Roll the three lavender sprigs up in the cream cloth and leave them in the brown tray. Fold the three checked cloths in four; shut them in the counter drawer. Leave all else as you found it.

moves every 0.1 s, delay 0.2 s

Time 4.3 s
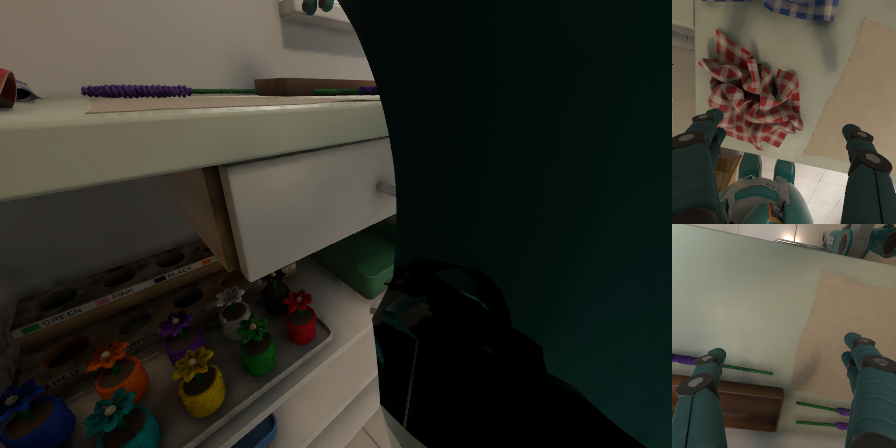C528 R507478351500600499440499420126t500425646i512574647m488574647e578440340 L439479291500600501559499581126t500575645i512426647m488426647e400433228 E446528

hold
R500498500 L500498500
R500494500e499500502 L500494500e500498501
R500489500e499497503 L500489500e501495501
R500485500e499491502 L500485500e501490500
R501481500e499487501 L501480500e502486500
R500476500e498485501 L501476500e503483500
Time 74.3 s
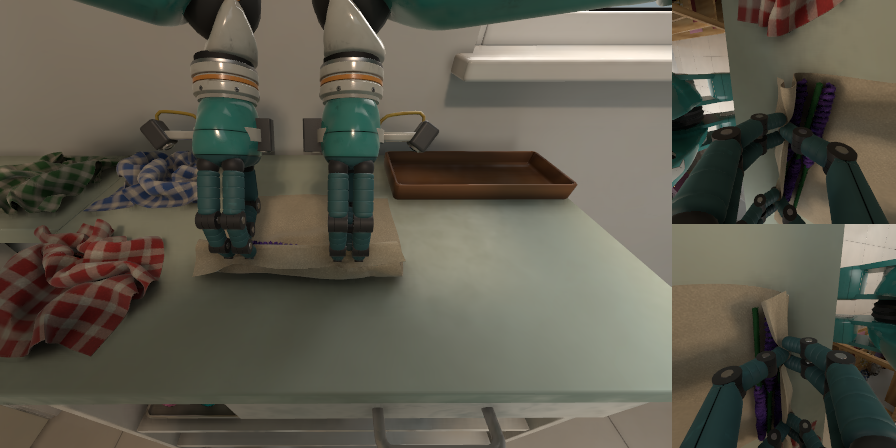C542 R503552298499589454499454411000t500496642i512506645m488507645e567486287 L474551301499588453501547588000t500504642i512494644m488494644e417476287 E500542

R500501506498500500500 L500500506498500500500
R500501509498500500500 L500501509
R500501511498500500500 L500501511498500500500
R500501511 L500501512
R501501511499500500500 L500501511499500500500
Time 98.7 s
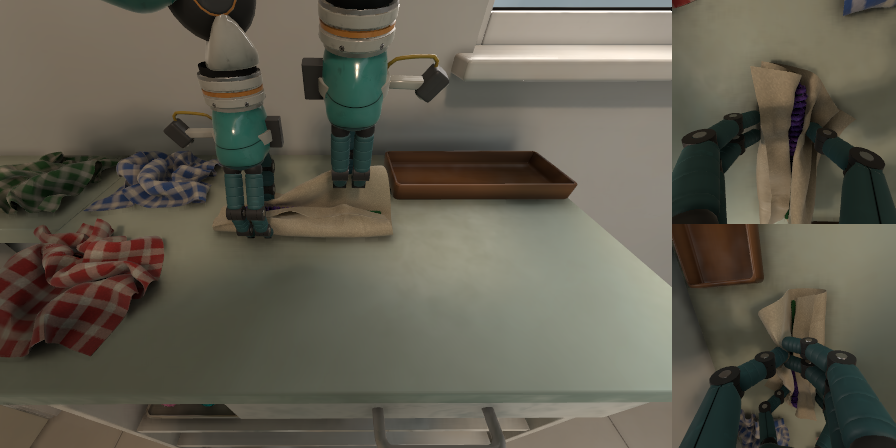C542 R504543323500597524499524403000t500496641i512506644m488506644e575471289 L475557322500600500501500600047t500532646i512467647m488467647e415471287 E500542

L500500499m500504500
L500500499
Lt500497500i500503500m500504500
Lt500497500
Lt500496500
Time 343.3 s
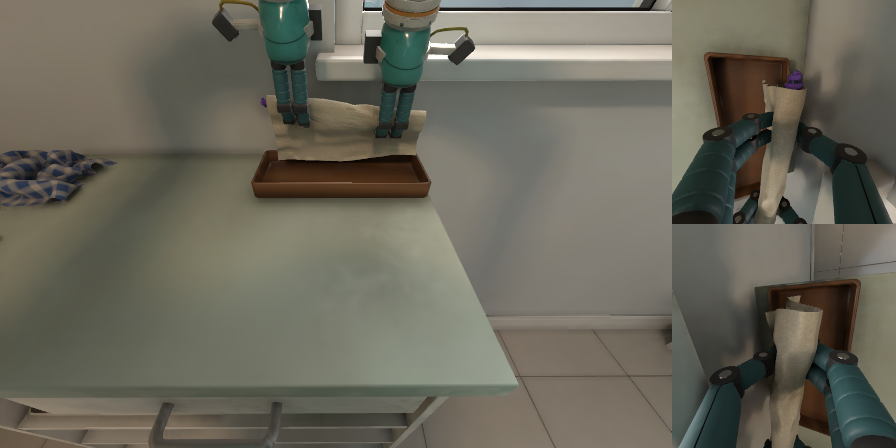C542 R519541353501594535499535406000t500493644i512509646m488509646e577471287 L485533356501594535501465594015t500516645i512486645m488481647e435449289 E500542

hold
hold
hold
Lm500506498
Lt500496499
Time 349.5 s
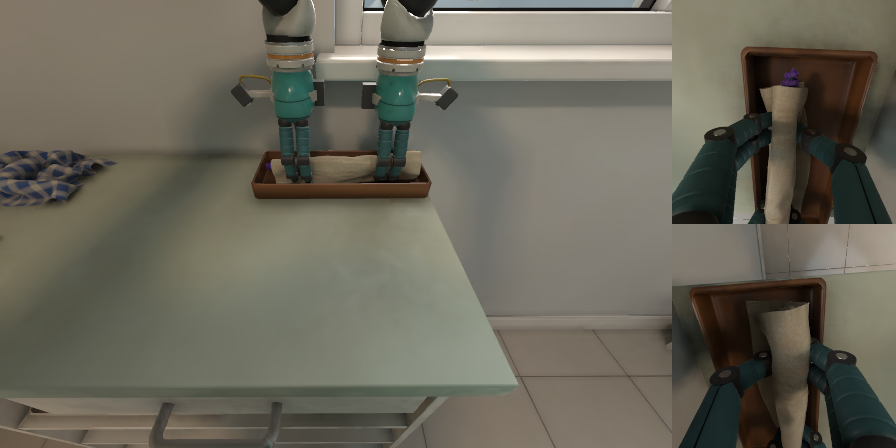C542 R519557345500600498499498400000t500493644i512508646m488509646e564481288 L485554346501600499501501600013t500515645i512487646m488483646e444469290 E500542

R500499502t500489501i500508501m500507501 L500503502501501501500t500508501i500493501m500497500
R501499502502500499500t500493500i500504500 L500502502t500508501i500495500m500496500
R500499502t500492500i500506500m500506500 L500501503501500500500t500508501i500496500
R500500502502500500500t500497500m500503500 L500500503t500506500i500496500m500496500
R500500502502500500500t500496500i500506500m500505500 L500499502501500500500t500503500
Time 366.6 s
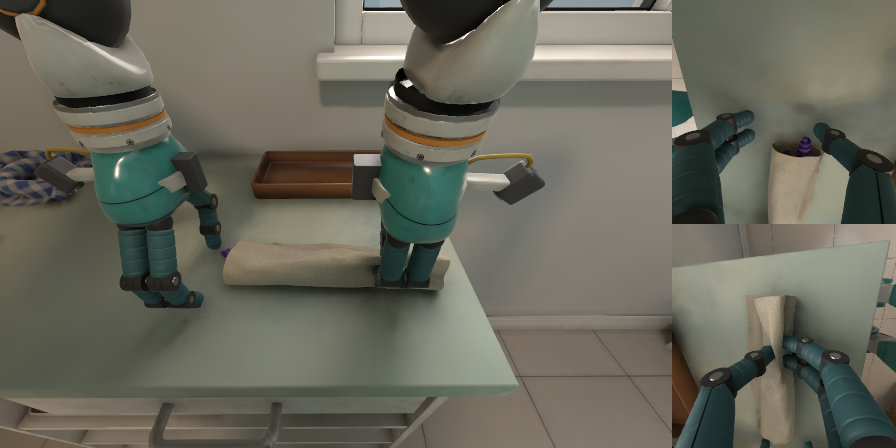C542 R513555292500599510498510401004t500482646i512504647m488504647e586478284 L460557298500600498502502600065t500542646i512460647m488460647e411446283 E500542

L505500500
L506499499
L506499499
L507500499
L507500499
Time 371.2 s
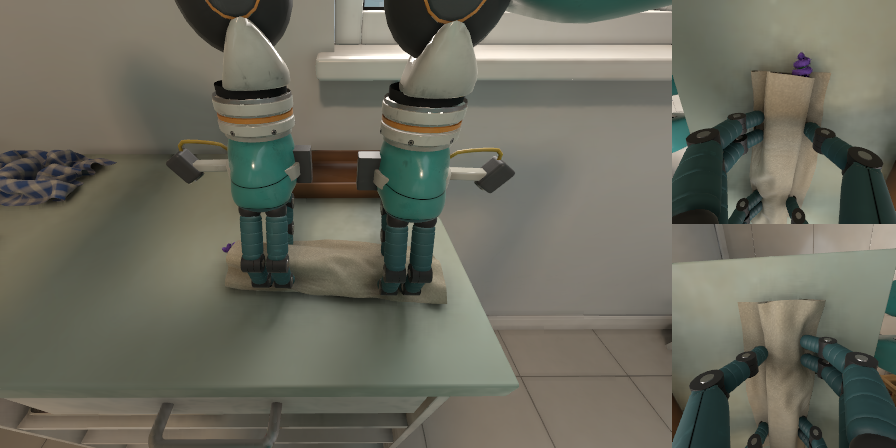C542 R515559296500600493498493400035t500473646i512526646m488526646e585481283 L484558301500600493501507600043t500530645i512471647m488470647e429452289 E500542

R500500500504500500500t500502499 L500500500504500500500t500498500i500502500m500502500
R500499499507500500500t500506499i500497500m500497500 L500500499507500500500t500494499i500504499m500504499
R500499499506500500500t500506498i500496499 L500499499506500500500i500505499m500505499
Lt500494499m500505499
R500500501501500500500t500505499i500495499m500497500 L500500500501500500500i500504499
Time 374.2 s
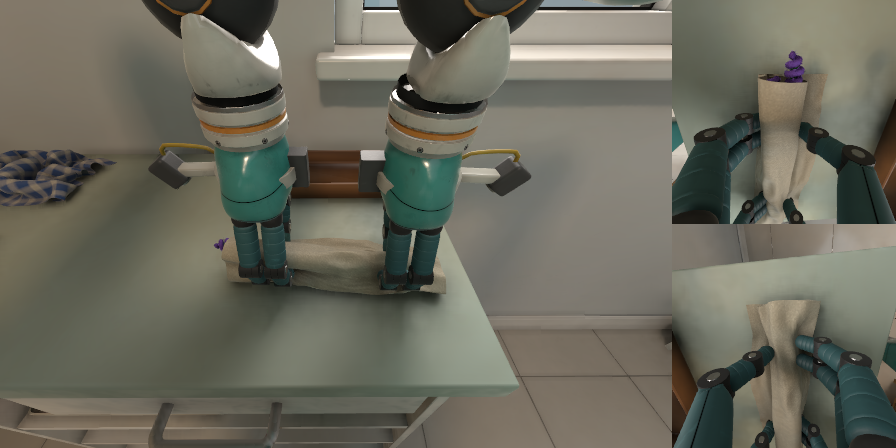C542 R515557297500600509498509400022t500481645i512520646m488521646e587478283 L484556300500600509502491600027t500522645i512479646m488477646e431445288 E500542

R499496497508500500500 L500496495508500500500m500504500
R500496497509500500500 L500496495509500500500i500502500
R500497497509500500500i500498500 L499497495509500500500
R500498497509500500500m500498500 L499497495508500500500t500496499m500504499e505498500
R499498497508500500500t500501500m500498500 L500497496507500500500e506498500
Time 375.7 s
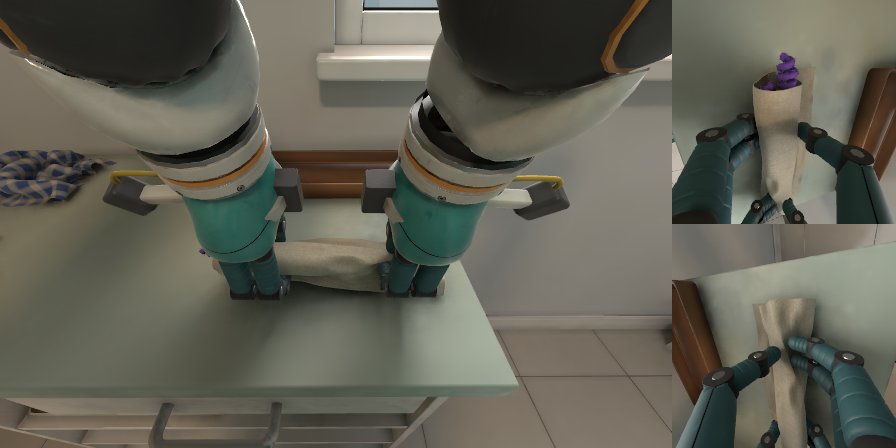C542 R515554294500594534498534406009t500488643i512513645m488515646e587478283 L483552297501594534501466594024t500521645i512480646m488479646e435442287 E500542

Rt500501500
hold
Rt500501500m500498500
Ri500499500
Lm500503499
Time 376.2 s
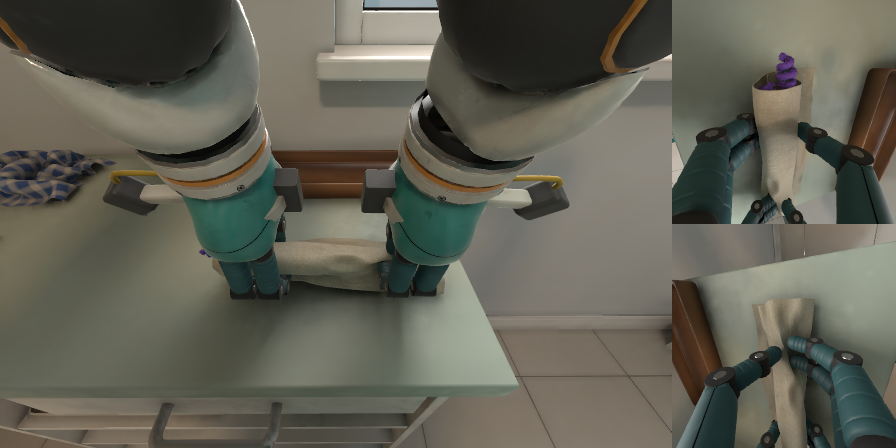C542 R515554294500594534498534406007t500489643i512512645m488514645e587478283 L483552297501594534501466594024t500521645i512480646m488479646e435441287 E500542

Rt500501500
Ri500499500m500499500
Rt500501500
Rt500501500m500499500
Ri500499500m500499500
Rt500501500
Ri500499500m500499500
Rt500501500
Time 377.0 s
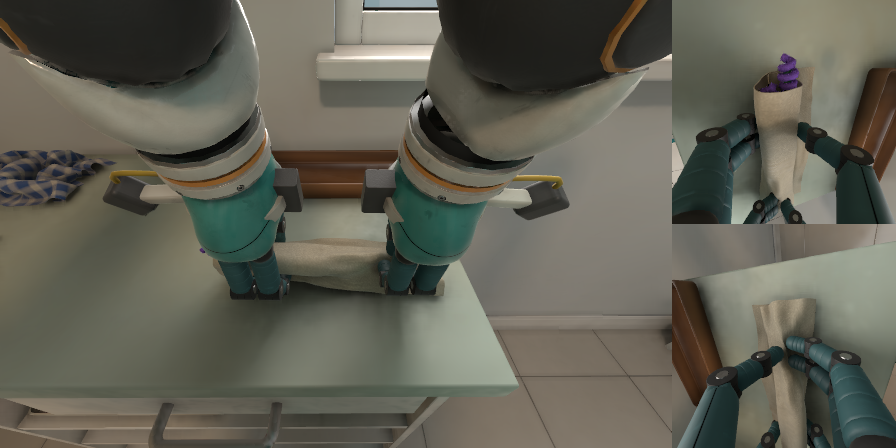C542 R515554294500594534498534406002t500491643i512510645m488511645e587478283 L483552297501594534501466594023t500521645i512480646m488480646e435441287 E500542

Ri500499500m500499500
Rt500501500m500499500
R500500501499500500500
R500500502496500500500t500498501i500501501m500500501
R500499503493500500500t500492502i500506501m500505501
R500499503490500500500t500491502i500507501
R500500504489500500500t500489502i500509501m500508501
R500500504489500500500
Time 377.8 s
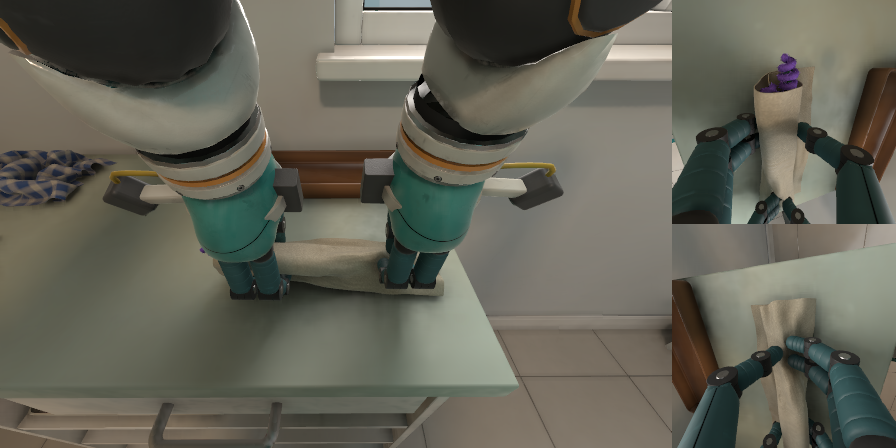C542 R515553295500596527498527404007t500488645i512512646m488512646e587477283 L483552297501594534501466594023t500521645i512480646m488480646e435441287 E500542

R501500504489500500500t500492500i500507500m500507500
R500500504489500500500t500494500i500506500m500506500
R500499504490500500500t500494500i500506500m500507500
R500500503492500500500t500494500i500506500m500506500
R500501502494500500500t500496500
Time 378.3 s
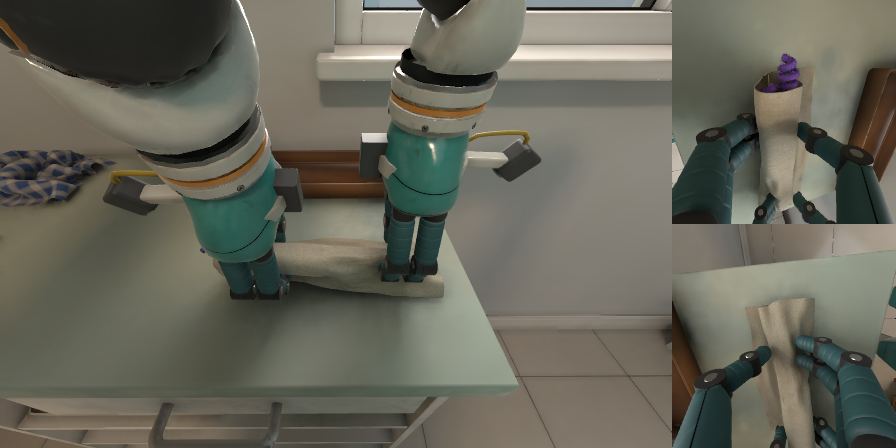C542 R515553297500600506498506400028t500477646i512522647m488522647e587476284 L483552297500594534501466594023t500520645i512480646m488480646e435441287 E500542

R500503502496500500500
R500505501498500500500
R500508501498500500500
R500509501498500500500
R501509501498500500500
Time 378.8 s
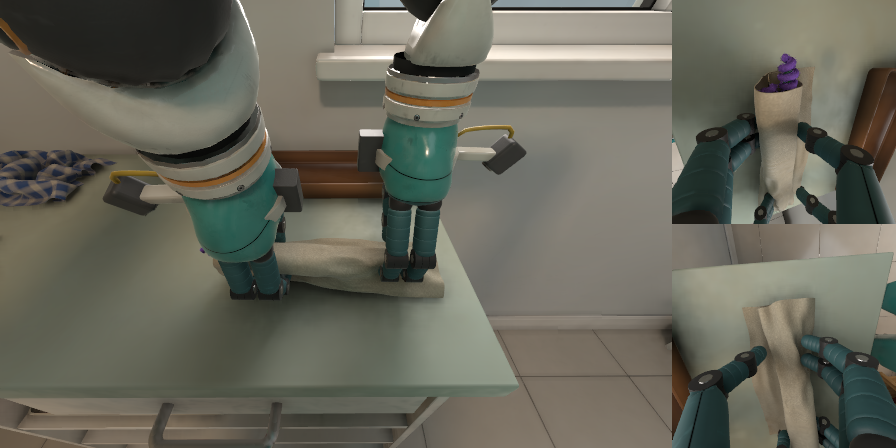C542 R515555298500600498498498400038t500472646i512527647m488527647e586477284 L483552297501594534501466594023t500520645i512480646m488480646e435441287 E500542

R501508500
R500507500
R500504500501500500500t500503500i500498500m500498500
R500501500504500500500t500506498i500496499m500496499
R500500500505500500500t500510497i500493498m500493498
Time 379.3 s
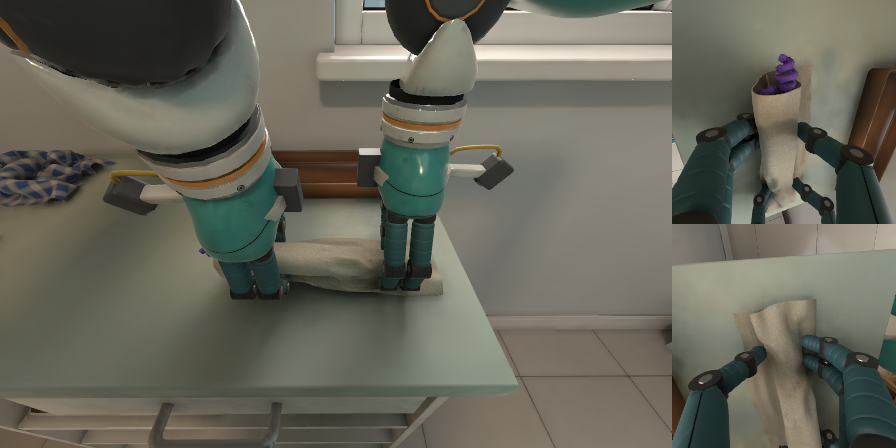C542 R515559298500600495498495400038t500472646i512527647m488527647e585480284 L483552297500594534501466594023t500520645i512480646m488480646e435441287 E500542

Ri500493498
Rt500506499i500496499m500494499
Rt500502500i500498500 Lt500497500m500502500
Rt500503500i500497500m500497500 Li500502500
Rt500501500i500499500m500499500
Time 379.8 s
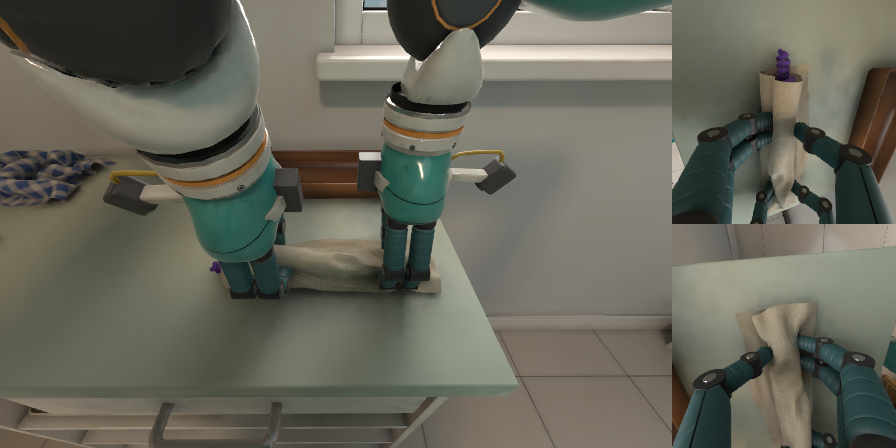C542 R515559298500600500499500400025t500480644i512521645m488522645e586480284 L483552297501594534501466594019t500518644i512482645m488482645e435441287 E500542

Lt500498500m500502500
Ri500499500 Li500502500m500503499
Lt500498499
Li500502500
Lt500498500m500502500
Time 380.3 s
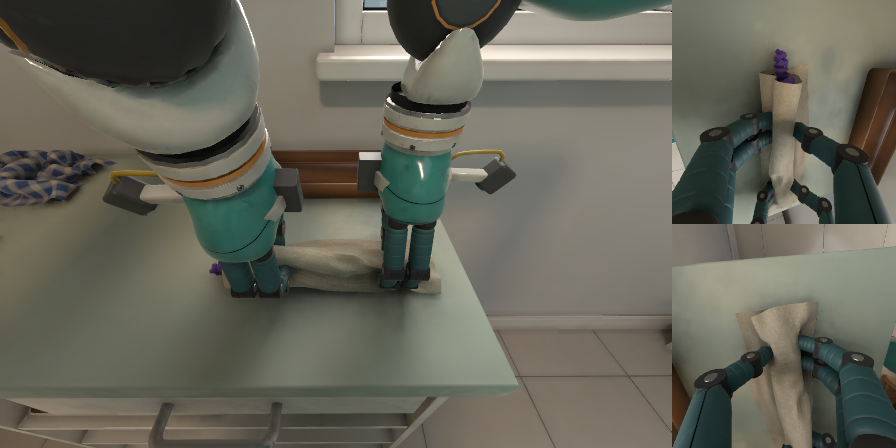C542 R515559298500600500499500400024t500480644i512521646m488521645e586480283 L483552297501594534501466594015t500516644i512484645m488483646e435441287 E500542

Rm500499500
hold
Lt500498499i500501500m500503499
Li500502500
hold
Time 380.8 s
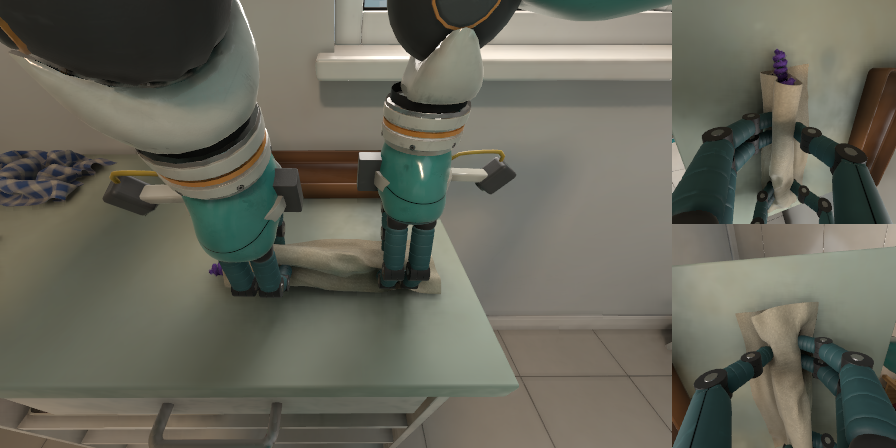C542 R515559298500600500499500400024t500480644i512521646m488521646e586480283 L483552297501594534501466594013t500514644i512486645m488484646e435441287 E500542

Lt500498500m500503500
hold
Rt500501500 Lt500499502i500502501m500503501
Lt500498501m500504500
Lt500497501m500505500
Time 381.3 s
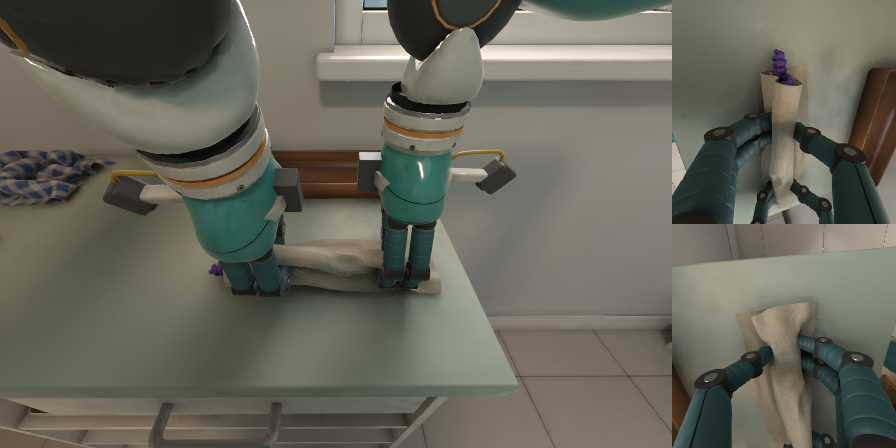C542 R515559298500600500499500400024t500480644i512521646m488521646e586480283 L483552297501594534501466594011t500514644i512487645m488484646e435441287 E500542

Lt500495500i500504501m500506500
Li500505500
Lt500493499i500505500m500508499
Lt500498499i500507499m500509498
Li500508499m500505498
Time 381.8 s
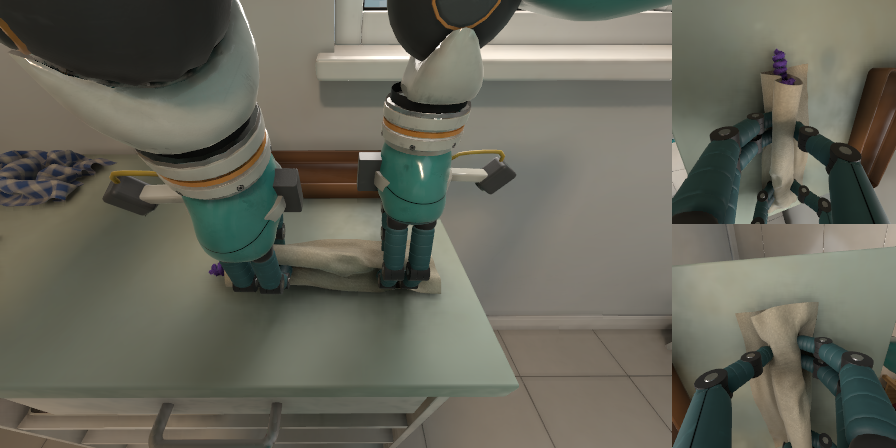C542 R515559298500600500499500400024t500480645i512521646m488520646e586480283 L483552297501594534501466594009t500514647i512489648m488485648e435441287 E500542

hold
Li500508498
Lt500495498i500504498m500505498
Lt500492497i500506497m500507498
Lt500491496i500506497m500507497
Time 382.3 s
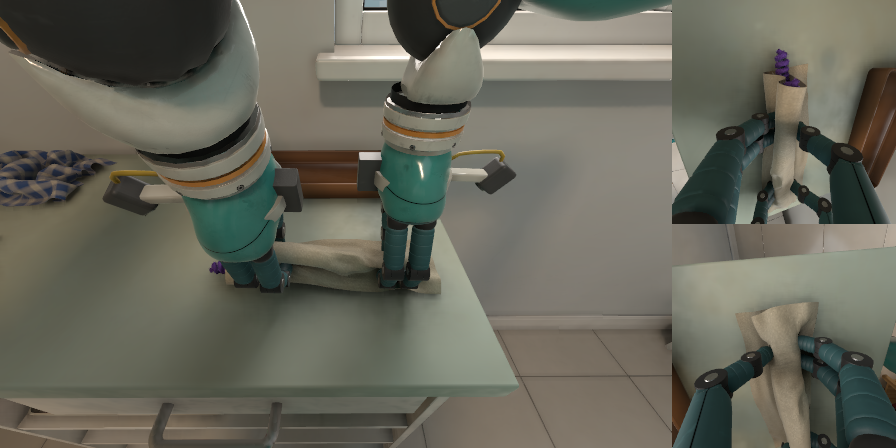C542 R515559298500600500499500400024t500480645i512521646m488520646e586480283 L483552297501594534501466594008t500515647i512493648m488488648e435441287 E500542

hold
hold
hold
Lt500502501i500500501m500500501
Li500504500m500504500
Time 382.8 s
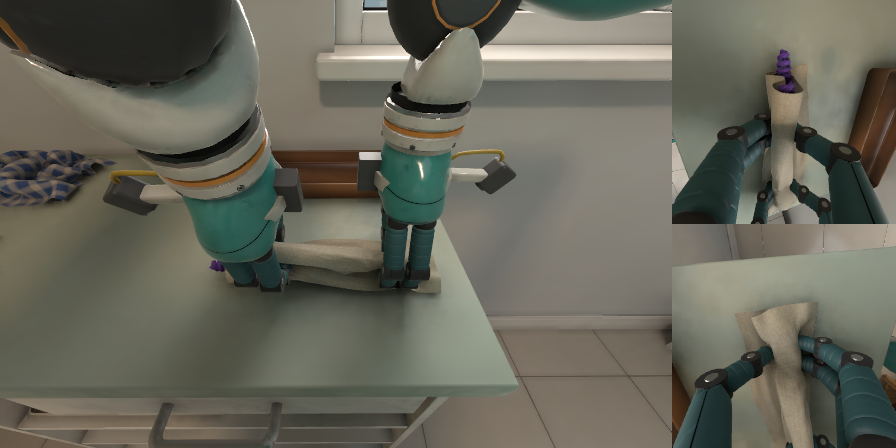C542 R515559298500600500499500400023t500480644i512521646m488520646e586480283 L483552297500594534501466594000t500510644i512496646m488490646e435441287 E500542

Lm500505500
Li500504500m500506500
Lm500506500
Lm500507499
Lt500497499i500502499m500504498
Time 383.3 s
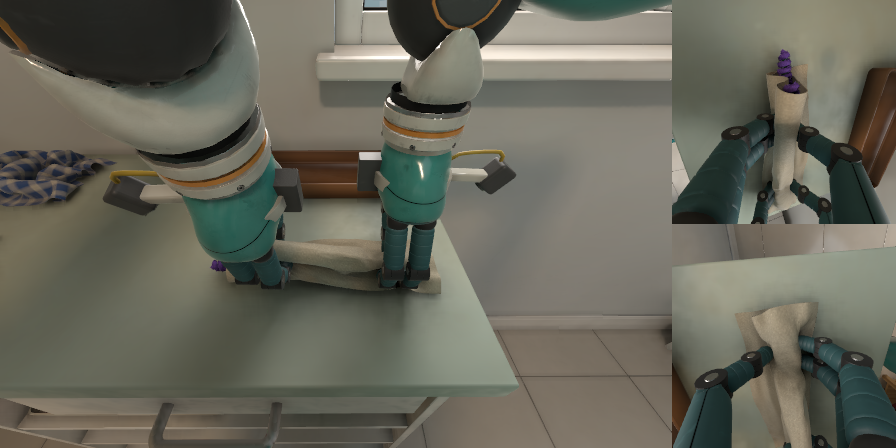C542 R515559298500600500499500400023t500480644i512521646m488520646e586480283 L483552297501594534501466594001t500513646i512498647m488493648e435441287 E500542

Lt500493498i500505498m500506497
Lm500506497
Li500505498
hold
R500499500
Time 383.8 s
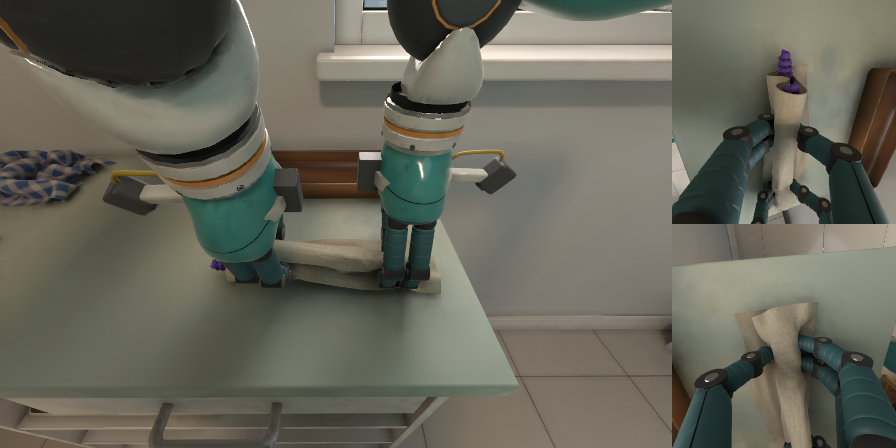C542 R515559298500600500499500400023t500480644i512521646m488520646e586480283 L483552297500594534501466594000t500512646i512499647m488494648e435441287 E500542

R500498499502500500500
R500497499505500500500
R500496499507500500500
R500495499507500500500
R499495499508500500500 Lm500506497
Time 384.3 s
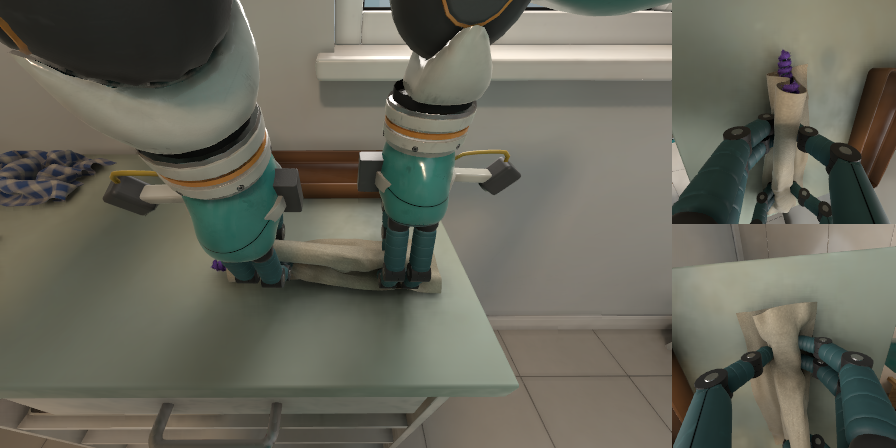C542 R515558298500600505499505400023t500480644i512521646m488520646e586479283 L483552297500594534501466594000t500512646i512499647m488494648e435441287 E500542

R499496499508500500500e500494501 Lt500494498
R500497498507500500500
R500497498507500500500
R500499497506500500500
R500500497505500500500 L500500499
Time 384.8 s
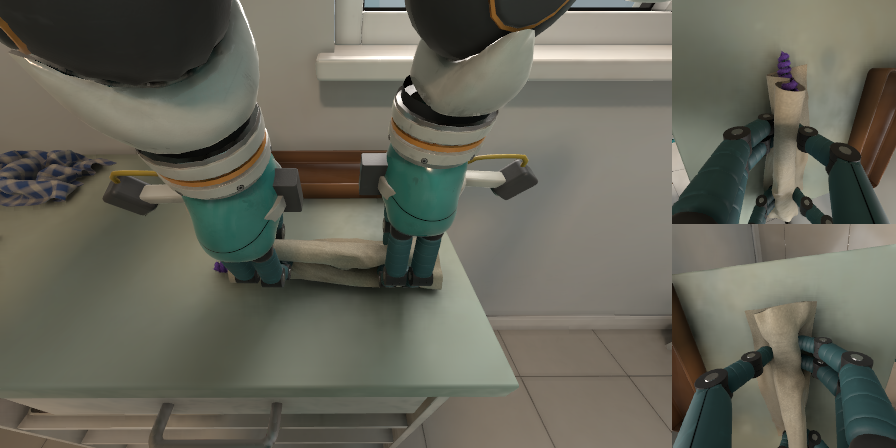C542 R515556297500598519498519402023t500480644i512520646m488520646e587477284 L483552297501594534501466594000t500512646i512499647m488495647e435441287 E500542

R500500496505500500500 L500501497
R500500495505500500500 L500501495
R499500493504500500500 L500501495
R499500493504500500500 L500501495
R500500493504500500500 L500501494
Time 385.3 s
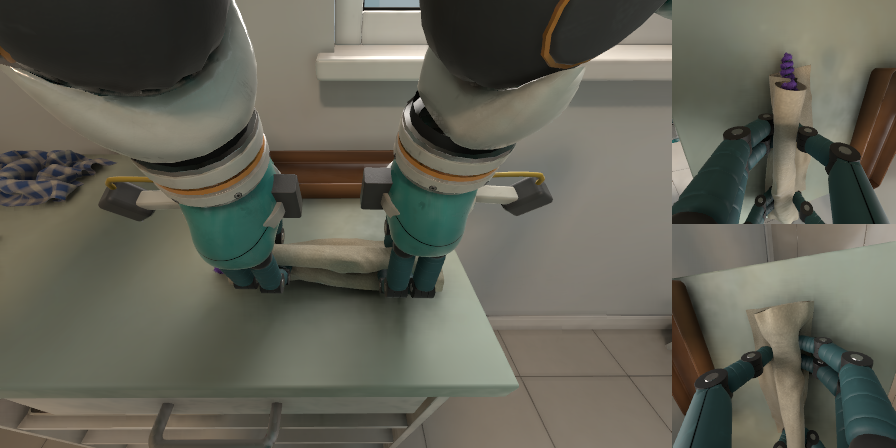C542 R515556295500596529498529404023t500480644i512520646m488520646e587478283 L483553295501594534501466594000t500511646i512499647m488495647e435442287 E500542

R500500493503500500500 L500501494
R500500494502500499500 L500501494
R500500495 L500501495
R500501495 L500501496
R500502495 L500501497499500500500
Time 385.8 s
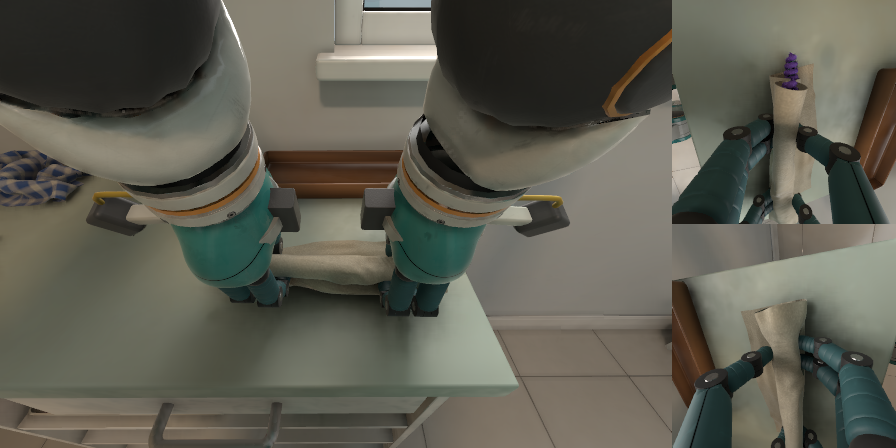C542 R515556292501594534499534406023t500480644i512520646m488520646e586479284 L483553292501594534501466594000t500511645i512499647m488496647e435443288 E500542

R500502496499500500500 L501502497498500500500
R500502496498500500500 L500502497498500500500
R500503497498500500500 L500501498498500500500e503498500
R500502498498500500500 L500501498
R500501499
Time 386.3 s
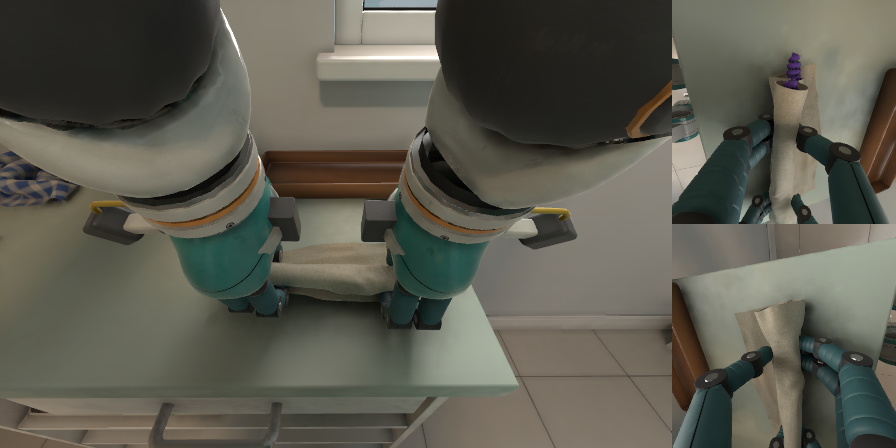C542 R515557290501595532499532405023t500480644i512520646m488520646e585480283 L483554290500595532501468595000t500511645i512499647m488496647e435444288 E500542

hold
hold
L500500500499500500500
R500501500498500500500 L500500501497500500500
R500501501495500501500 L500499502495500500500
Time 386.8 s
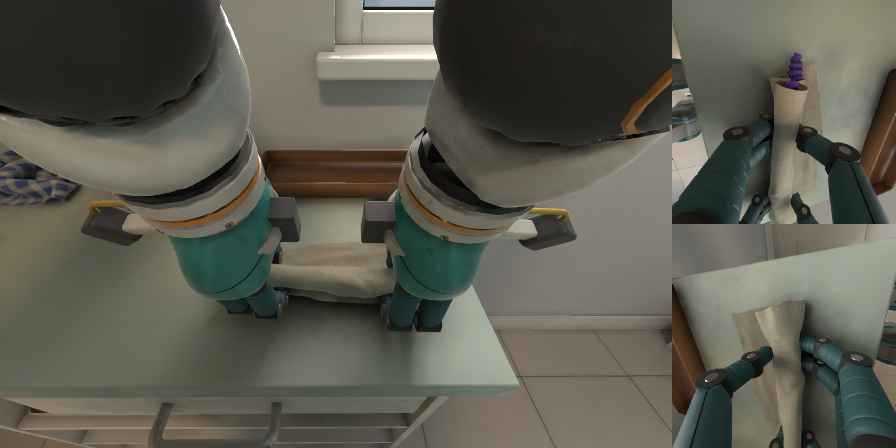C542 R515557289501595531499531405023t500480644i512520646m488520646e586480284 L483554290500595531501469595000t500511645i512499647m488495647e436443288 E500542

R500501503492500501500 L499499503493500500500
R500501503491500500500 L500499504491500500500
R500502503490500500500 L500498505489499500500
R501502503488500500500 L500498504488499500500
R500502504487500500500 L500499504487500500500
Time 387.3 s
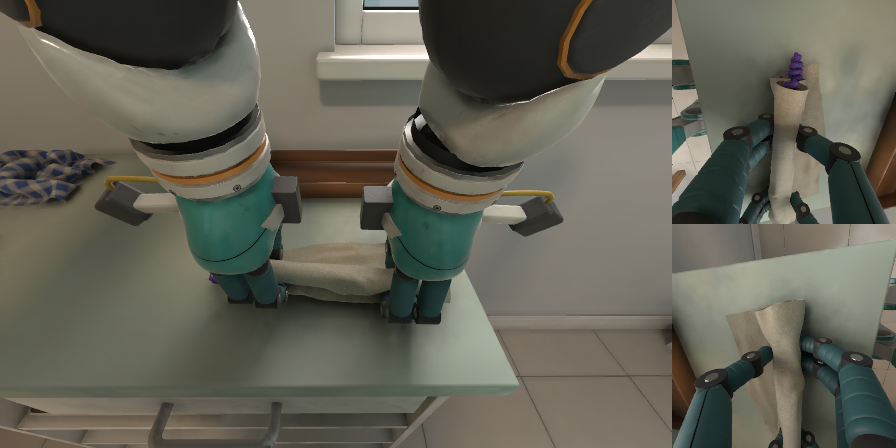C542 R515558290500598519498519402023t500480644i512520646m488520646e587479283 L483554291500598519502481598000t500511645i512499647m488495647e434441287 E500542

R500501504487500500500 L500500505487500500500e495504500
R500501504487500500500 L500499505488500500500
R500501504488500500500 L501499504488500500500
R500501504488500500500 L501501504488500500500
R500500504488500501500 L501500505489500500500
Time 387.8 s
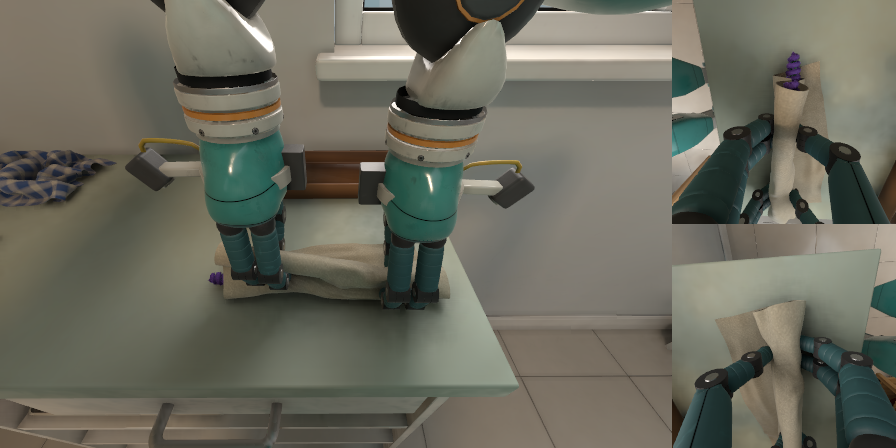C542 R515559291500600495498495400023t500480644i512520646m488520645e586479283 L483553293500600495501505600000t500511645i512499647m488495647e431442287 E500542

R500499505487500501500 L500501505489500500500
R501499505486500500500 L500502505488500500500
R501499505485500500500 L500502505487500500500
R500500505485500500500 L500502505488500500500
R500499506486500500500 L500502505488500500500
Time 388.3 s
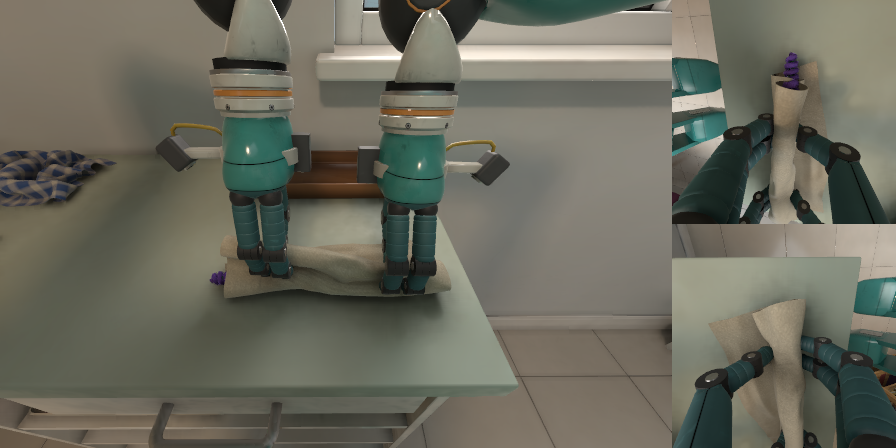C542 R515558293499596470498470404022t500480644i512520646m488520645e583481284 L483554295500596473501527596000t500511645i512499647m488495647e428452289 E500542

R500498505486500500500 L500502505488500500500
R500498505487500500500 L501502505489500500500
R500499505488499500500 L501502505490500500500
R500499504488500500500 L500502504491500500500
R500499503489500500500 L500502504492500500500
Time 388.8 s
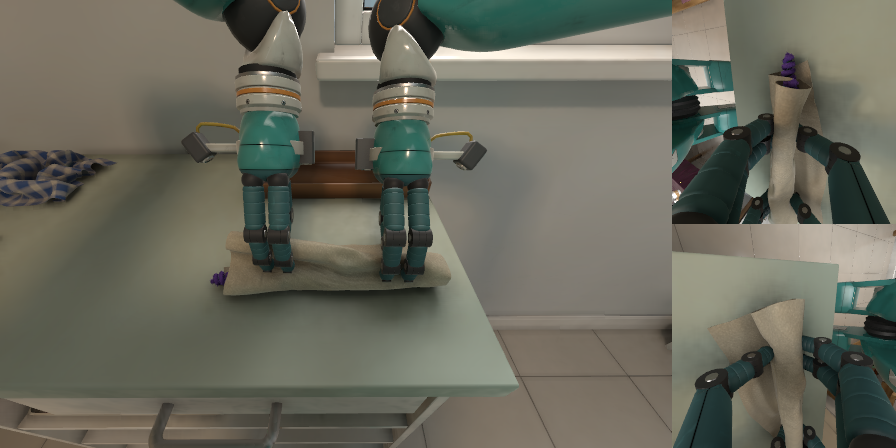C542 R515557296499584446499446416022t500480644i512520646m488520645e575486285 L484554297500588452501548588000t500511645i512499647m488496646e431462290 E500542

R500498503492500500500 L500502503493500500500
R500499503494500500500 L500501502495500500500
hold
hold
R501500500
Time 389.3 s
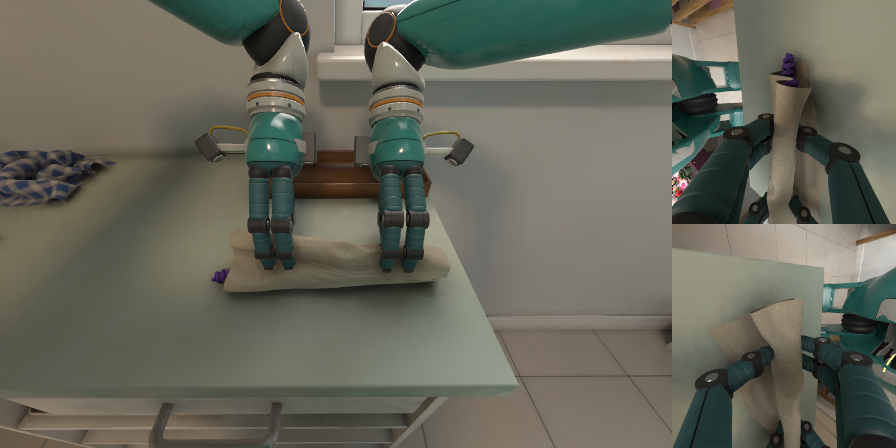C542 R515556297499575433499433425022t500480644i512520646m488520646e566489286 L483555299500581441501559581000t500511645i512499647m488496646e435470290 E500542

hold
hold
hold
hold
R500500501 L500501501502500500500i500505498
R500499503502500500500t500499501i500500501m500501501 L500501502505500500500t500497499i500500498m500501499
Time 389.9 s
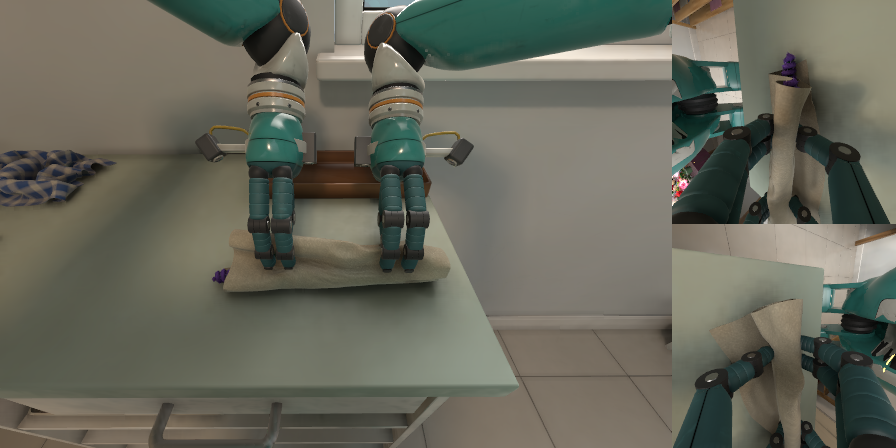C542 R515556297499575434499434425022t500480644i512520646m488520646e566489286 L483555299500581441501559581000t500511645i512499647m488496646e435470290 E500542

R500499504504500500500t500497501i500502501m500502501 L500501503508500500500t500502500i500492499m500493500
R500499505506500500500t500495501i500503501m500503501 L500501503509500500500t500501500i500492499m500494500
R500499505506500500500e505491502 L500501503509500500500t500508500i500485500m500487500
R500499506507500500500i500502500m500502500 L500500503510500500500t500503500i500491500m500494500
R500500506508500500500 L500500503510500500500t500508500i500489500m500491500
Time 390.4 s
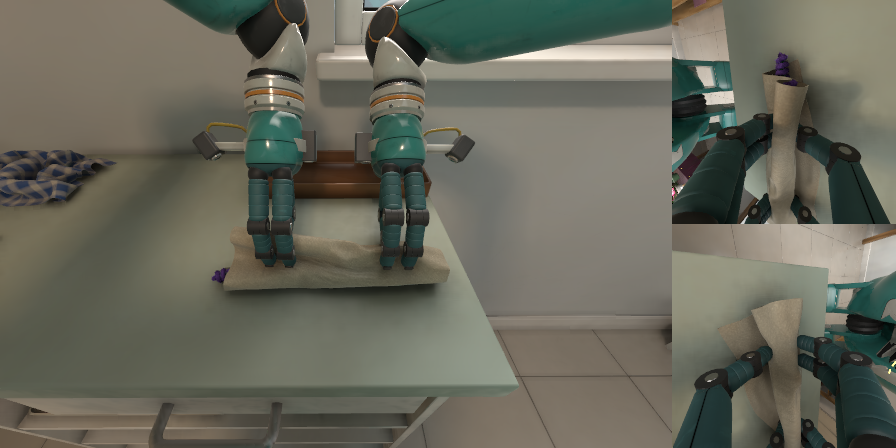C542 R515556299499578438499438422026t500478645i512521646m488522646e567488286 L484555300500587450501550586002t500512645i512494646m488492646e433466290 E500542

R500501506509500500500t500499500i500502500m500501500 L500501504510500500500t500503500i500496500m500496500
R500500506510500500500i500501500m500501500 L500502505509500500500t500507500i500493500m500493500
R500500506510500500500t500499500i500501500m500501500 L500501505509500500500t500504500i500496500m500496500
R500500505509500500500 L500501503507500500500t500507500i500493500m500492500
R500500504507500500500 L500501502505500500500m500494500
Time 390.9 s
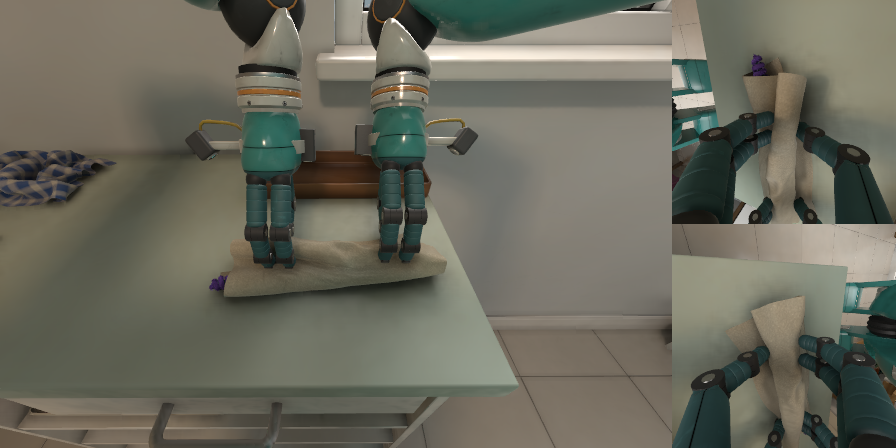C542 R515556302499587451499451413031t500475645i512524647m488524646e572484286 L484556303499594466501534594021t500519645i512481646m488482646e431460290 E500542

Lm500495500
Lm500497500
hold
R500500500
hold
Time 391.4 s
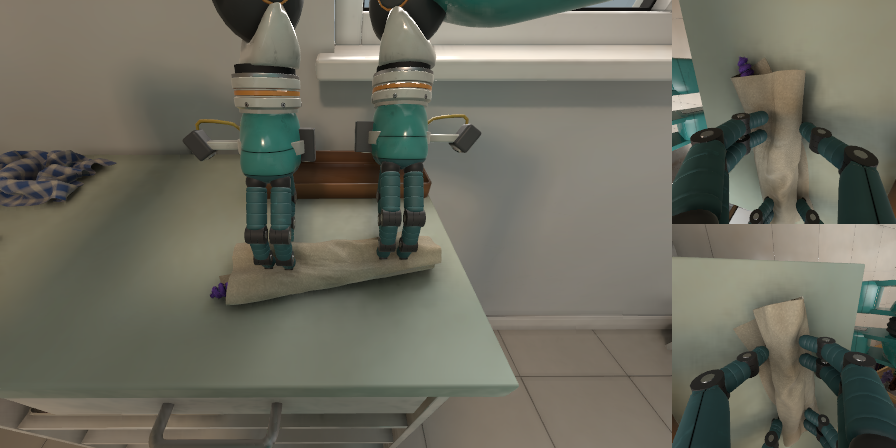C542 R515556304499591459499459409033t500475645i512524647m488524647e574482286 L484556304500597474501526597035t500526645i512475646m488473646e430457289 E500542

Lm500500501
hold
Lm500501501
hold
Rt500498500i500502500m500502500 Lt500503500i500497500m500499500
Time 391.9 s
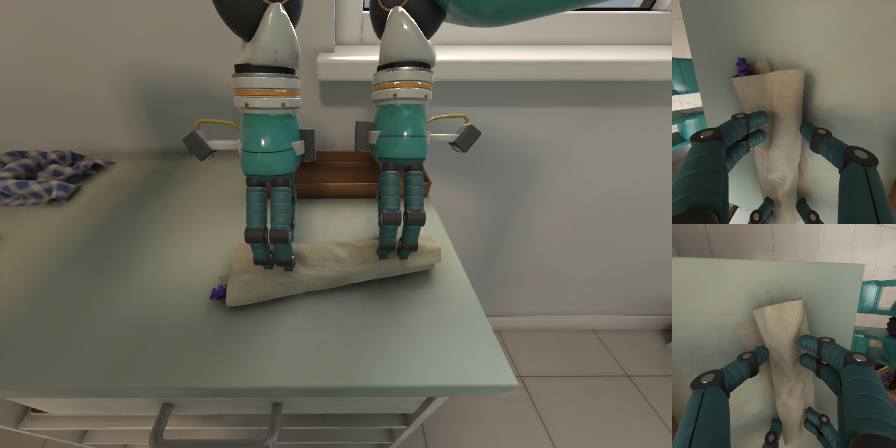C542 R515556304499591459499459409033t500475645i512524647m488524647e574482286 L484556304500597474501526597035t500526645i512475646m488472647e430457289 E500542

R500498500501500500500 L500499500501500500500m500498500
R500496500503500500500t500496500i500504500m500503500 L500497500t500504500i500496500m500496500
R501495500505500500500 L501495499502500500500t500504500i500496500m500495500
R501495500505500500500t500496500i500504500m500504500 L501494498503500500500t500504500i500496500
R501495500505500500500m500503500 L501495499503500500500t500505500i500495500m500496499
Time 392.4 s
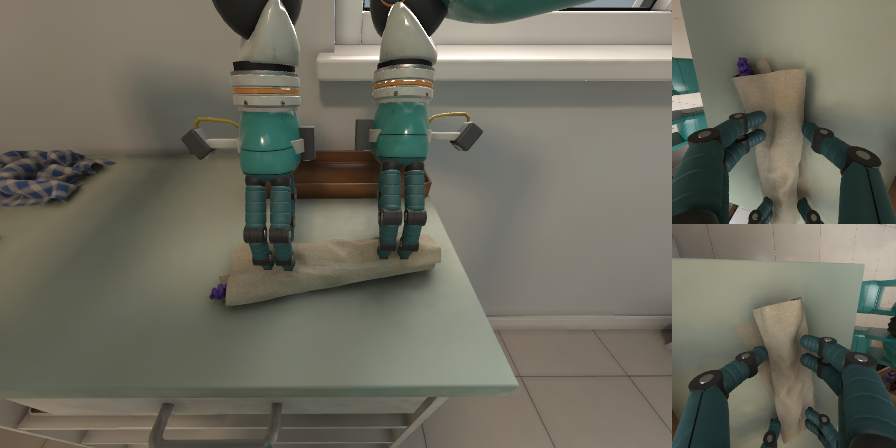C542 R515556304499592461499461408036t500473646i512526647m488526647e575481286 L484555304500597475501525597040t500529645i512472646m488471647e430456289 E500542

R501496499506500500500t500496500i500504500m500504500 L501497499503500500500
R501499499507500500500m500503500 L502499497503500500500t500506500i500494500m500495500
R501500498507500499500t500496500i500504500m500504500 L502499496503500500500t500504500i500496500m500496500
R500501497507500499500t500497500m500504500 L501500496504500500500t500507500i500493500m500493500
R500502496507500500500t500496500i500504500m500504500e508493499 L501502495505500500500t500504500i500496500m500496500e504489499
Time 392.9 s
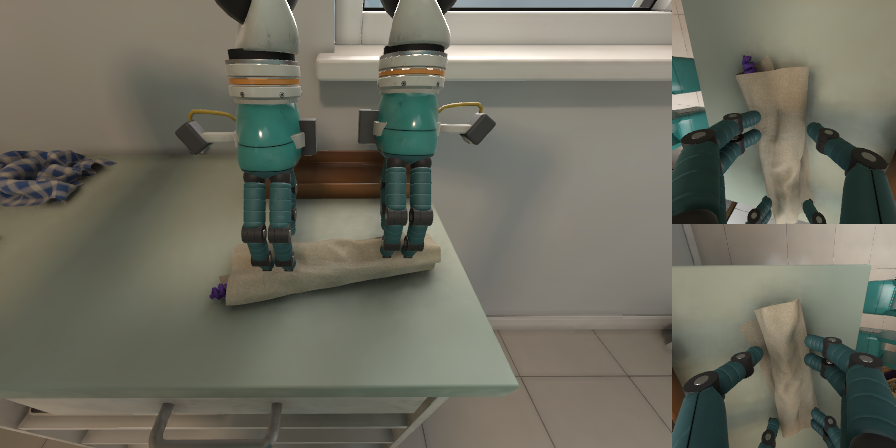C542 R516554304499596472499472404046t500468646i512531647m488531647e580478286 L484553303500598480501520598052t500535645i512466646m488466646e430452289 E500542

R501502495508500500500t500496500i500504500m500504500 L501502494505500500500t500507500i500493500m500493500
R501502495508500500500t500496500i500504500m500504500 L502502494505500500500t500503500i500496500m500496500
R500503496508500500500t500496500i500504500m500504500 L501502495505500500500t500507500i500493500m500493500
R500504497507500500500 L500503496505500500500
R500504498507500500500 L500504498506500500500
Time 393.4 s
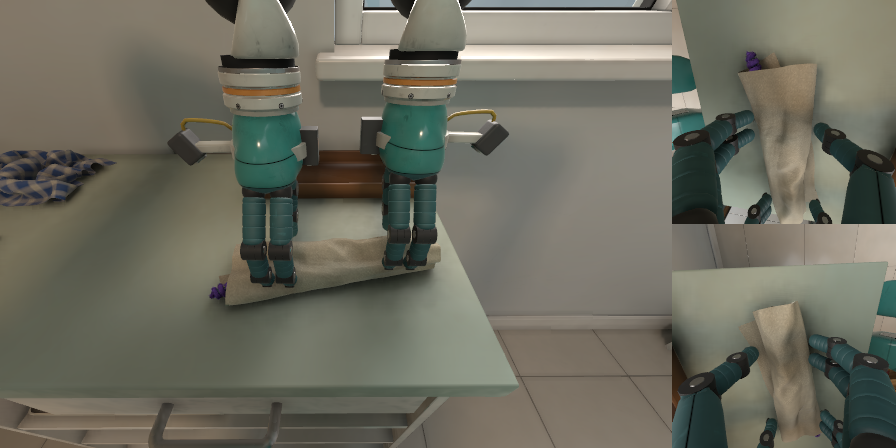C542 R516555302500599486499486401056t500463645i512536647m488536647e583475285 L485554300500599489501511599067t500543645i512458646m488458647e432448288 E500542

R500505498507500500500i500502500m500502500 L500505499506500500500i500497500
R500506498508500500500m500501500 L501505499506500500500t500501500
R500506499507500500500i500501500 L500506498505500500500t500501500i500499500m500499500
R500505499506500500500 L500505499505500500500
R500504499505500500500t500501500i500499500m500499500 L500504499504500500500t500499500i500501500m500501500
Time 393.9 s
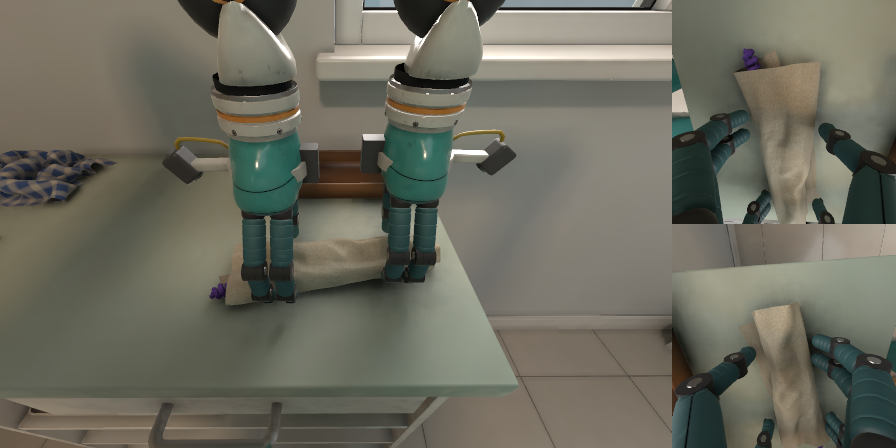C542 R516557301500600500499500400062t500460645i512539647m488539647e585476284 L485556299500600500501500600077t500548646i512453646m488454647e435444288 E500542

R500502499504500500500t500504500i500497500m500497500 L500502499503500500500t500495500i500504500m500504500
R500501499t500503500 L500500499502500500500t500497500
R500500498502500500500t500503500 L499500499502500500500i500502500m500502500
R500500498t500502500i500497500m500497500 L499500498502500500500t500494500i500505500m500505500
R500500497502500500500t500503500 L500500498502500500500t500490500i500508500m500507500
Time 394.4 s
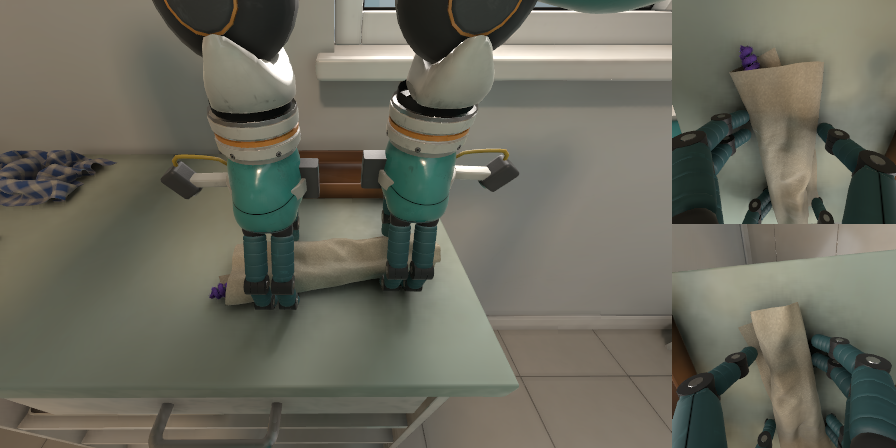C542 R516559301500600508499508400058t500462646i512537647m488537647e586476284 L486558299500600507501493600072t500545646i512455646m488456647e437443288 E500542

R500500497t500507499i500495499m500495499 L500500497t500490499m500507500
R500500497501500500500t500509498i500493499m500493499 L500500497501500500500t500491499i500508500m500508500
R500500497501500500500t500507499i500495499m500495499 L500500498502500500500t500492498i500508499m500509499
R500500496502500500500t500508499i500493500m500493500 L500500497t500493499i500508499m500508499
R500500496t500506500i500494500m500494500 L500500497501500500500t500493499i500508499m500507499
